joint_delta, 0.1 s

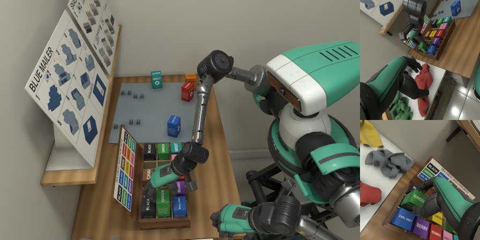R joints 130 1 -116 87 83 -67 93, 551 97 145, 1 1 -100, 100 -9 0, 39, tips 15 19 124, 23 74 125, 6 73 125, -10 43 56, -22 42 51. L joints 113 101 -74 130 111 -76 -7, 377 297 243, 0 0 -100, -77 64 0, 60, tips 15 -9 125, 24 -84 126, 6 -84 125, -10 -40 66, -21 -39 59. Torso joints 191. Base. Camera 571 683 1026, -10 -73 -68, -99 14 -1

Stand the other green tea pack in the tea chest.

R498497494502497505507485t501511498i500494499m500494499r500500500l501499501 L500500500500500500500501t500500500i500500500m500501500r500500499l500500500 B500500500
